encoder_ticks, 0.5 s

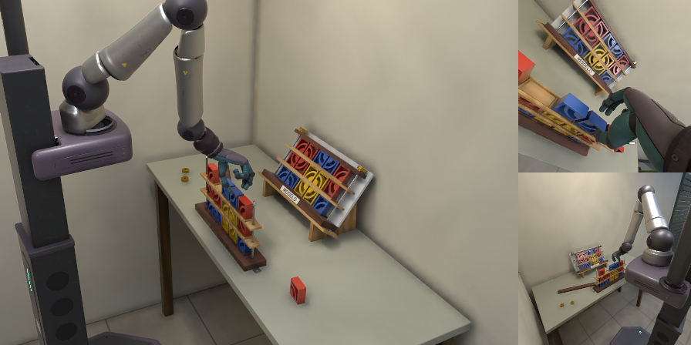R joints 44 51 20 131 10 -44 -43, 426 -161 209, 3 -24 -97, 99 -14 7, 34, tips 14 22 124, 24 71 125, 6 72 125, -10 41 64, -22 39 58. Torso joints 889. Base. Camera -317 -1326 960, 51 73 -45, 83 -56 4
2549,2633,2277,3534,2162,1551,1556,34,14,22,124,24,71,125,6,72,125,-10,41,64,-22,39,58,889,0,0,2048

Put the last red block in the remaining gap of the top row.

2671,2599,2306,3400,2071,1774,1582,34,14,22,124,24,71,125,6,72,125,-10,41,66,-21,39,59,888,0,0,2048
